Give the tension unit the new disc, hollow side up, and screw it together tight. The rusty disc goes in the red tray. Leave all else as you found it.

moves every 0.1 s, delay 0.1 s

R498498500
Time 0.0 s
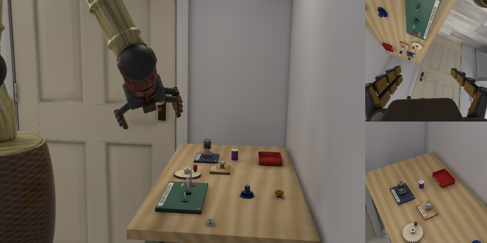C510 R478552548505558581405527486132e417427516

B502502500
B508506500
R499499502 B516511500
B523516499
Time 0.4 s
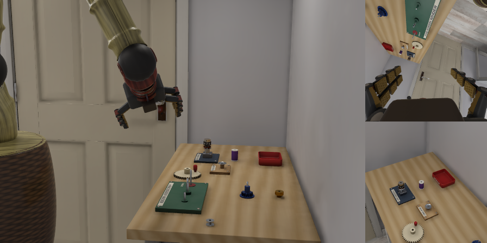C510 R478552549505558581405527486132e417427518

B530522499
B535526499
B540529499
B543531499
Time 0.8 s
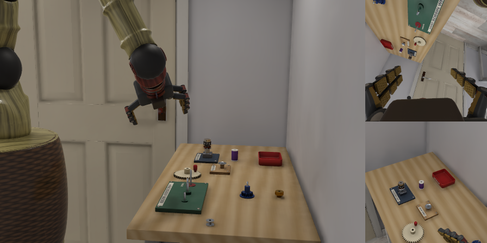C510 R483552566505558581405527486132e421427531

B544532499
B543532500
B541530500
B538527499
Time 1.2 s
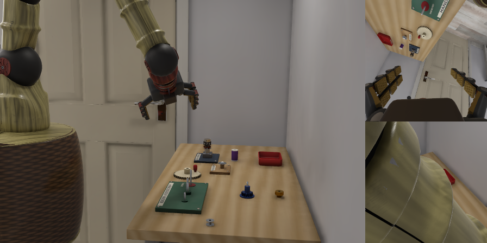C510 R491552587505558581405527487132e428427552

B533524499
B527520499
B520514500
B512508500
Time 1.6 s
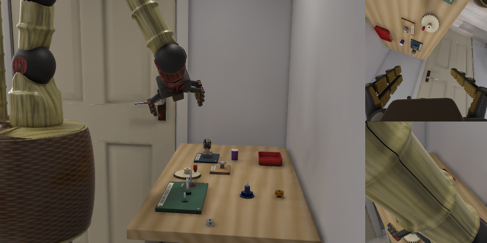C510 R495552601505558581405527487132e433427569

hold
hold
hold
hold
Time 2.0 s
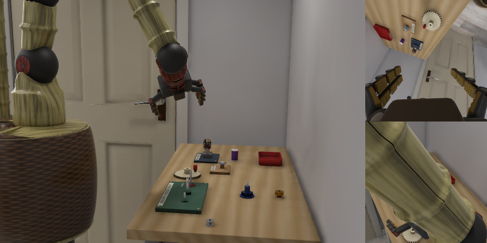C510 R496552604505558581405527487132e434427572

hold
hold
hold
R498498499
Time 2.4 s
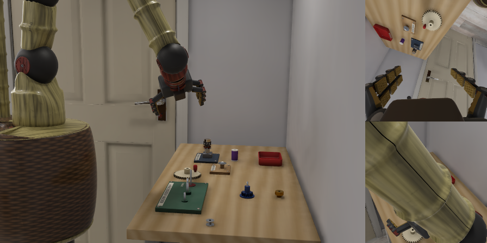C510 R496552605505558581405527487132e435427572

hold
hold
R500499503498501500460
R501499506496501500460
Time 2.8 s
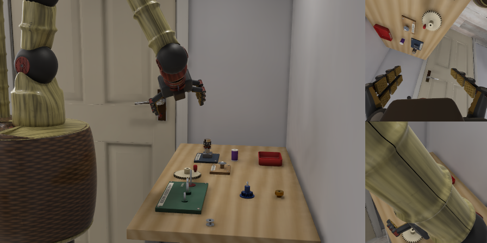C510 R496552604505558581405527487132e435427572

R502500510494502501460
R504501514492504501500
R507502519488505501500
R509502523485506500500
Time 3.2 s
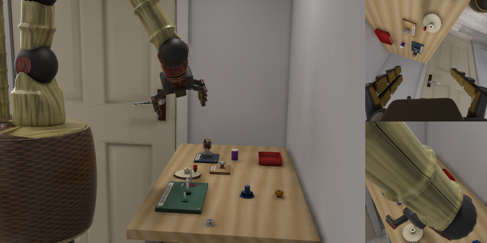C510 R498553609507566575404524488129e432425576

R511502526484508499460
R512503528483510498460
R512503529483511496460
R513503530484511494460
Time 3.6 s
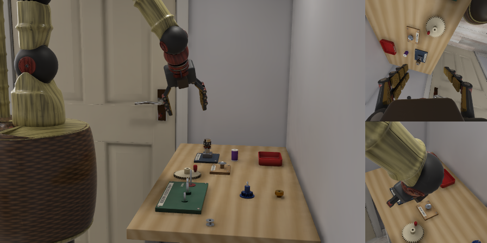C510 R503556620515582555403522494097e425420587

R512503530485512493460
R512503529486512493460
R512504529488511493500
R513505529490510495500
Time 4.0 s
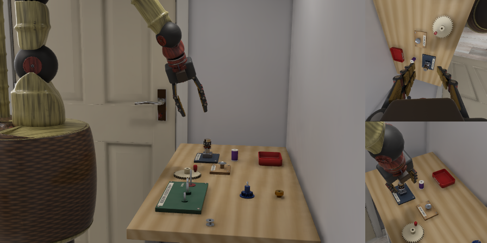C510 R508558631529589535404529503064e420417597

R511505526493509498500
R510506523495507501500
R508506521496506503500
R509508524496507507500
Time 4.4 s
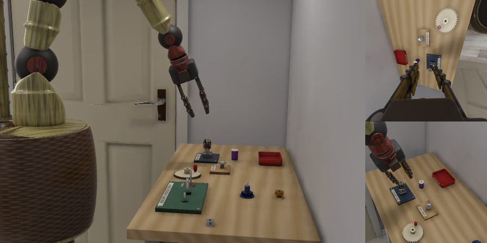C510 R513561642535592520406533511043e427415606

R510511527496508510500
R512514529496508514500
R511516529496508516500
R510515526496507515500
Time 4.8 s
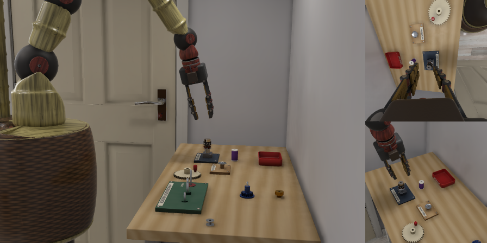C510 R519567655520598509404518520043e438421616

R508515522496506512500
R506514517496505509500
R504512513497504507500
R502510509498503504500
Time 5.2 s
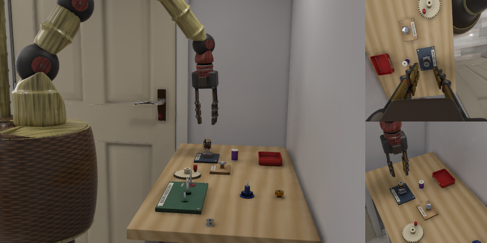C510 R522574664503600501404503528043e450431625

R501509505499502502500
R500506501
R500503499
hold
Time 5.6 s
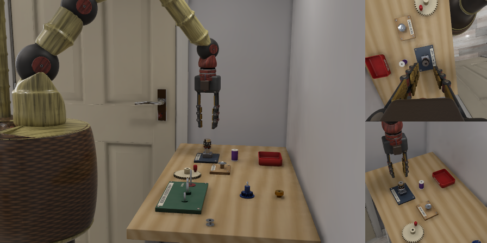C510 R523577666500600499405500530043e454436629

R499499499
hold
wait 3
R499497499
hold
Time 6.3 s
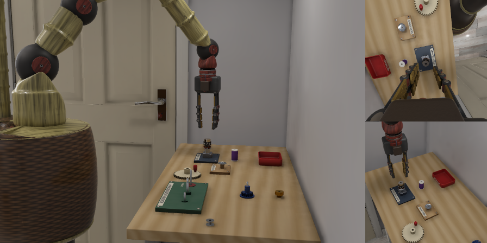C510 R523578666500600500405500530043e455436629

R499497499
hold
hold
R499502498500500500495
R499507496
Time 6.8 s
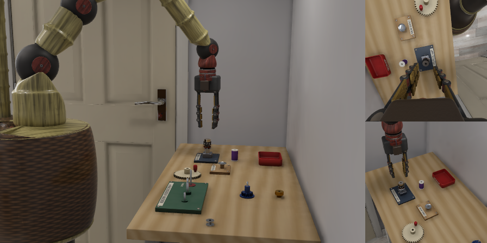C510 R523577666500600500405500530043e454436629

R499515496
R499520496
R499522497
R499520498
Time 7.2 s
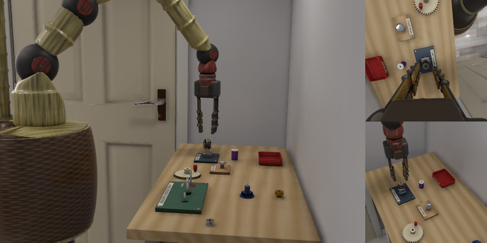C510 R523582665500600500405500530038e457439630

R499513499
R499506500
hold
hold
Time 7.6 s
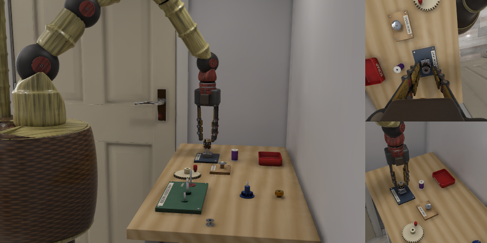C510 R523590665500600500405500530038e460442631

hold
R499499499500500500475
hold
hold
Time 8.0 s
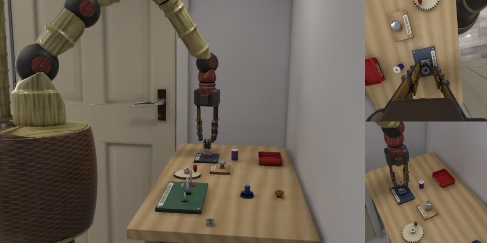C510 R523590665500600500405500530038e460442631

R500498499
hold
hold
hold
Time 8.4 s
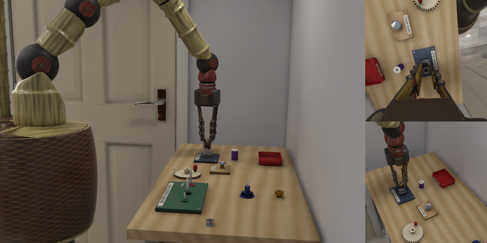C510 R523590665500600500405500530024e460442631

hold
hold
hold
hold
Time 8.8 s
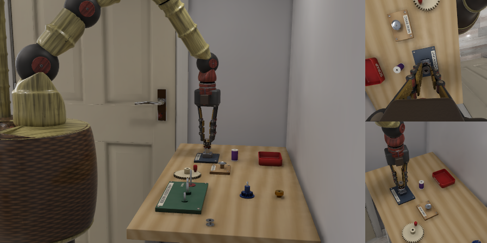C510 R523590665500600500405500530023e460442631

hold
R499498499500489500500
R499498499500476500500
R499498499500462500500
R499498499500452500500
